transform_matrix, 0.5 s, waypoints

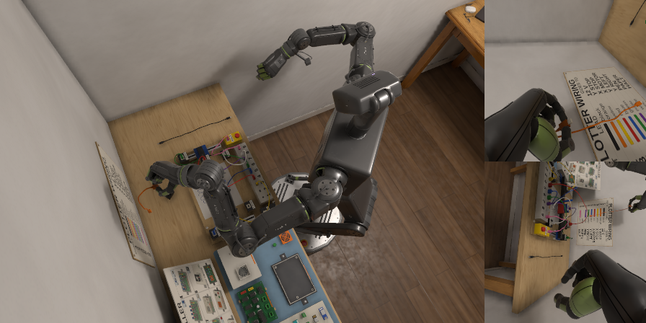R 440 -252 224, 67 0 -74, 0 100 0, 10, tips 15 29 124, 15 64 125, 6 44 74, -10 41 66, -21 39 59. L 543 438 455, 42 64 -64, -84 55 0, 1, tips 18 -35 106, 19 -57 108, 6 -45 63, -10 -43 56, -22 -41 51. Base. Camera 209 638 1424, 11 -37 -92, -93 -37 3
right matrix: -0.738 0.004 0.674 0.440 0.001 1.000 -0.004 -0.252 -0.674 -0.002 -0.738 0.224; gripper: 0.010; thumb: 0.015 0.029 0.124; index: 0.015 0.064 0.125; middle: 0.006 0.044 0.074; ring: -0.010 0.041 0.066; little: -0.021 0.039 0.059
left matrix: -0.350 -0.837 0.421 0.543 -0.538 0.547 0.641 0.438 -0.767 -0.001 -0.642 0.455; gripper: 0.001; thumb: 0.018 -0.035 0.106; index: 0.019 -0.057 0.108; middle: 0.006 -0.045 0.063; ring: -0.010 -0.043 0.056; little: -0.022 -0.041 0.051
base: 0.000 0.000 0.000

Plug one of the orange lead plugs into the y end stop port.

right matrix: -0.738 0.004 0.674 0.440 0.001 1.000 -0.004 -0.252 -0.674 -0.003 -0.738 0.224; thumb: 0.016 0.029 0.124; index: 0.014 0.064 0.126
left matrix: -0.350 -0.837 0.421 0.542 -0.538 0.547 0.641 0.438 -0.767 -0.002 -0.642 0.454; gripper: 0.000; thumb: 0.018 -0.040 0.104; index: 0.020 -0.051 0.105
